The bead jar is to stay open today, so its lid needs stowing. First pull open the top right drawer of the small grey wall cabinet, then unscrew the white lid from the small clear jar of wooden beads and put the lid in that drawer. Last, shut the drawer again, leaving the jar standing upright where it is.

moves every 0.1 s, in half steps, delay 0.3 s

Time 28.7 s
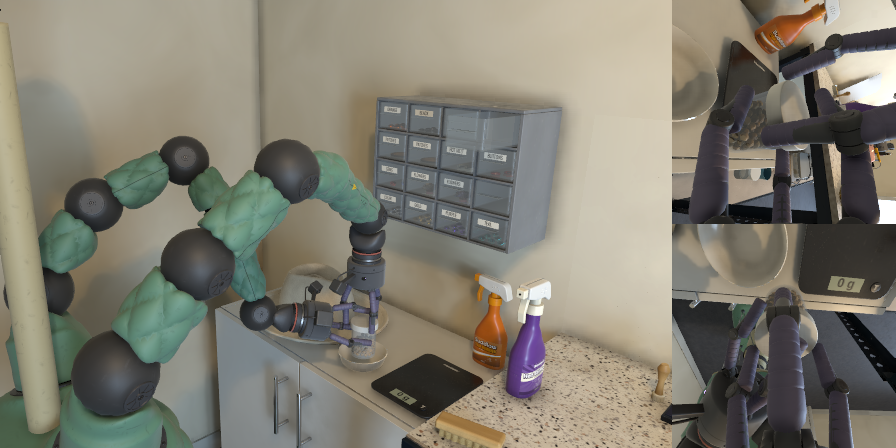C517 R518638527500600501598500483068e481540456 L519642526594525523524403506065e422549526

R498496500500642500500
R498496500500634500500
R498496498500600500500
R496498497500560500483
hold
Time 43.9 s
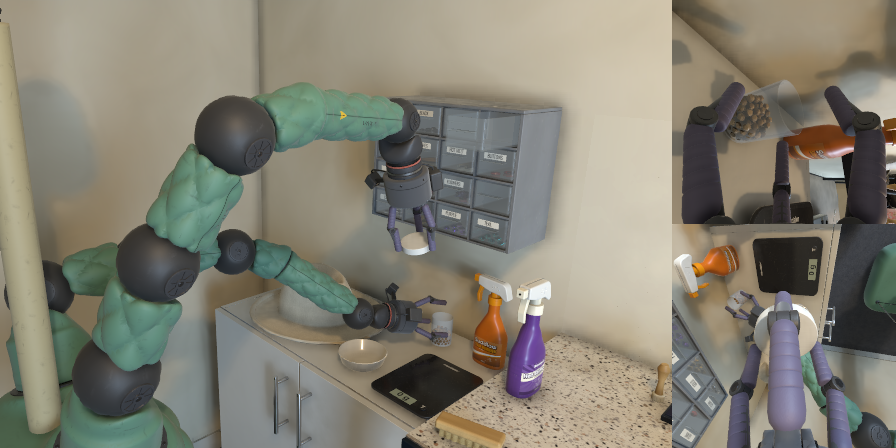C517 R540581501523595521473527408061e467522422 L567660576589524539522403509082e442593534

L399414442
L405424435
L413438434
L428454441e464430485
L444466452e480448490
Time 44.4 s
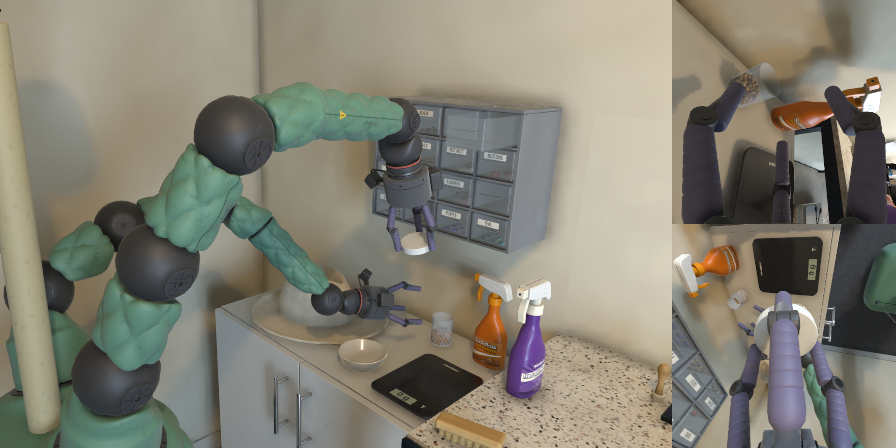C517 R540581501523595521473527407061e467522422 L550646567589524539522403509082e433570535

L467480471e487470493
L485488485e496486497
L495494495
hold
hold
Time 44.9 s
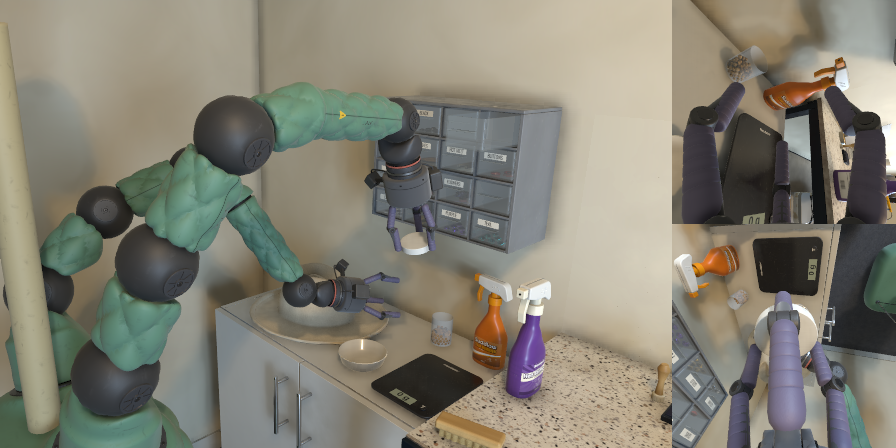C517 R540581501523595521473527408061e467522422 L535637556589524538522403509082e425555532

hold
L496494499
R496490501e505494505 L496490499e502498500
R496480501e505484505 L498480500e502488500
R496468501e505474505 L498470500e502478500
R496460499e505464505 L498458502e502466500
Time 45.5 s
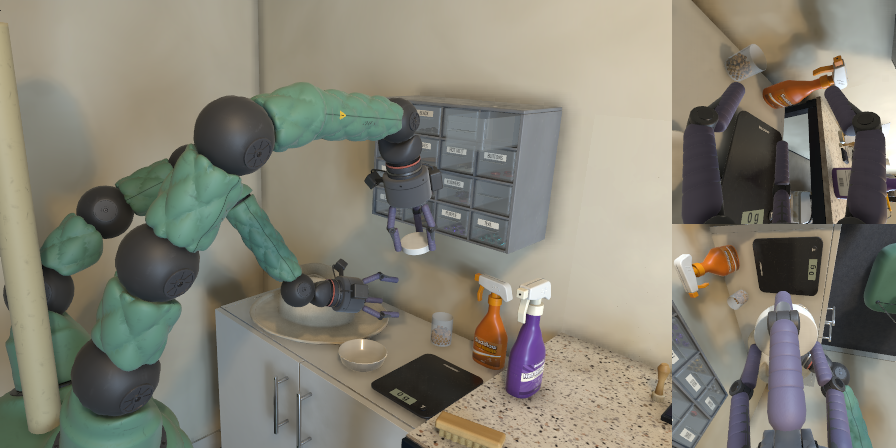C517 R540581501523595521473527408061e467522422 L535637555589524538522403509082e425554532

R496450499e503456505 L496448501e502456500
R496440499e503448507 L496438501e502446500
R496430499e503444507 L496430499e500440500
R496428499e505442507 L498430500e500440500
R498430500e505442505 L498432500e500442500
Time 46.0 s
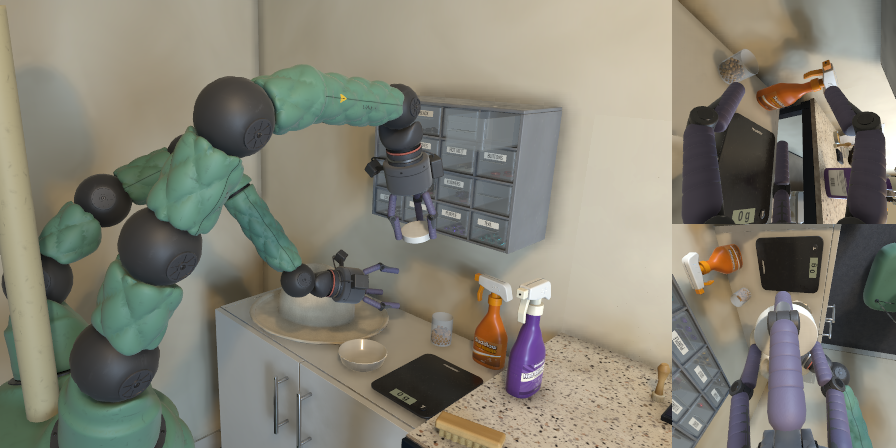C517 R540574501523595521473527407061e467516422 L535630555589524538522403509082e424549532

R498436502e505446505 L498438500e502446500
R498444502e505450505 L496444499e502450500
R496448501e505452505 L496448499e504454501
R496446499e503452505 L496446499e502452500
R496446499e503450505 L498444500e504452503
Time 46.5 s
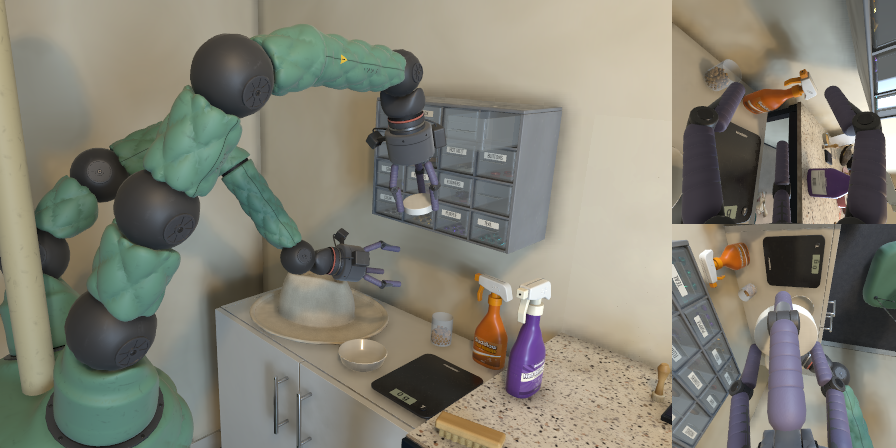C517 R540560501523595521473527408061e467504422 L535616555589524538522403509082e424536532

R496442499e503448505 L498440500e502450500
R496442499e503446505 L498442500e504450503
R496440499e505446505 L496442501e504448503
R496442499e505448505 L496444501e504450503
R496444501e505450507 L496446501e504452503
